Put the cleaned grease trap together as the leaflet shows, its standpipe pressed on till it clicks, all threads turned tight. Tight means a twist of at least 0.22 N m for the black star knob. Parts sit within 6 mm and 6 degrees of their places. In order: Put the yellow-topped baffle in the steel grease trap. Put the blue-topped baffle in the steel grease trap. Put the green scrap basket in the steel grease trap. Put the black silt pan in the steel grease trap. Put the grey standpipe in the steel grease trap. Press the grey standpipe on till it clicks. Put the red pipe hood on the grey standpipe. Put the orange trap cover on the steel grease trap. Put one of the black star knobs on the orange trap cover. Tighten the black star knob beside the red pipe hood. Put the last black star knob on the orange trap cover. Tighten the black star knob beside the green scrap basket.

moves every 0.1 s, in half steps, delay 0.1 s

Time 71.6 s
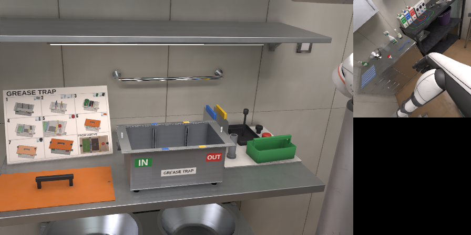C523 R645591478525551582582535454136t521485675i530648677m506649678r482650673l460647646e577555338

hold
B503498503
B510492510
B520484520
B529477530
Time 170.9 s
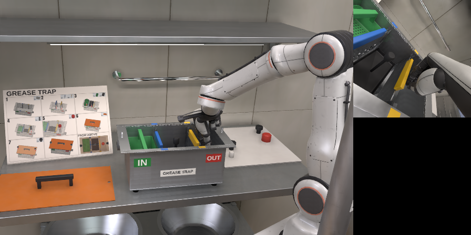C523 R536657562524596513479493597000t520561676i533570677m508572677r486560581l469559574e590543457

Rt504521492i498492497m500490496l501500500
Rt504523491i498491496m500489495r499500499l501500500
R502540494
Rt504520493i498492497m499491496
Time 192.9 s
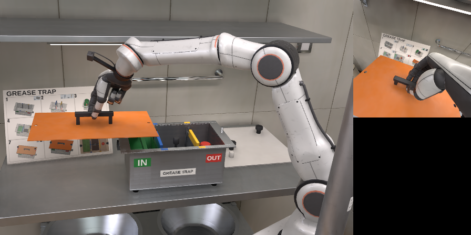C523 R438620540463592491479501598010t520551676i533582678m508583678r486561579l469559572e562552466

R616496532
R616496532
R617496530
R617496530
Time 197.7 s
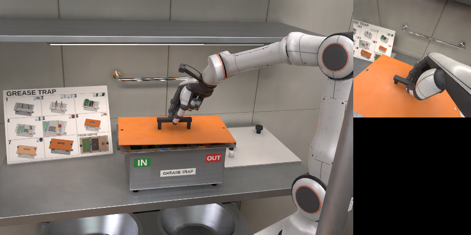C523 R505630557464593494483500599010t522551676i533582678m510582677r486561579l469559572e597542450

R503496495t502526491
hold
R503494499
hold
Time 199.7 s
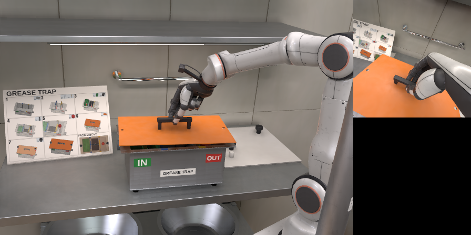C523 R505630557465593494483500599010t522551676i533582677m510582677r486561579l469559572e597542450

R503496495
R503494495
Ri499488496
R502494501
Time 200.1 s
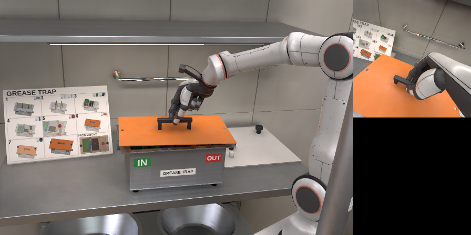C523 R505630557465593494483500599010t522551676i533582677m510582677r486561579l469559572e597542449

R501494503
R501494503
hold
R502496501
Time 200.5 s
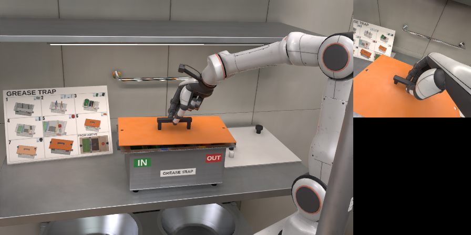C523 R505630557465593494483500599010t522551676i535582678m510582677r486561579l469559572e597542450

hold
hold
R503490499
R503488499
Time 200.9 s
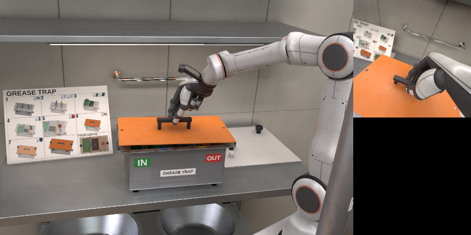C523 R505630557465593494483500599010t522551676i535582678m510582677r486561579l469559572e597542450

R503486499500498500500
R503486499500496500500
R503488499500494500500
hold
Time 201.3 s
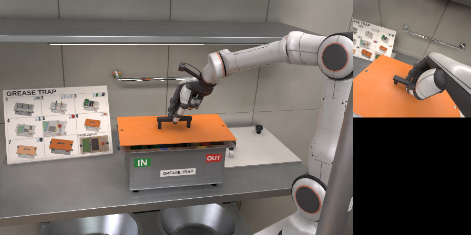C523 R504629558465594493481500598010t522551676i535582678m510582677r486561579l469559572e597542450

R504490501499496502500
hold
R503492499500498500500
R501492498
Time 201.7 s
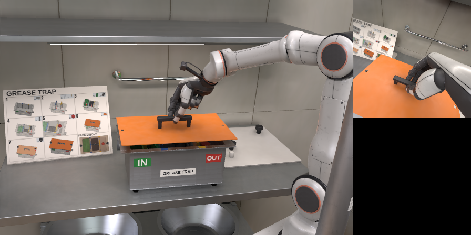C523 R505629558465593492478501598010t522551676i535582678m510582677r486561579l469559572e597542450

hold
hold
hold
R503494499497500501500
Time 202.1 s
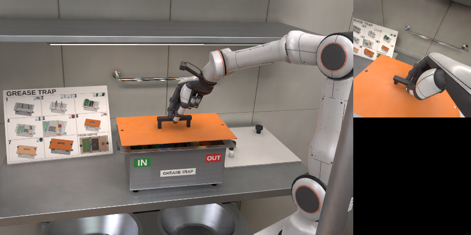C523 R504629558466594492478501598010t522551676i535582678m510582677r486561579l469559572e596542450

R503494499497502501500
hold
R504494498
R504494498498500499500
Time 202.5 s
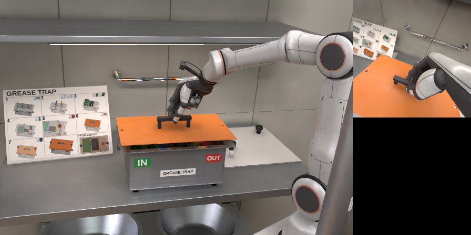C523 R504629558465593491479502598010t522551677i535582678m510582677r486561579l469559572e596542451

hold
R503494499
hold
hold
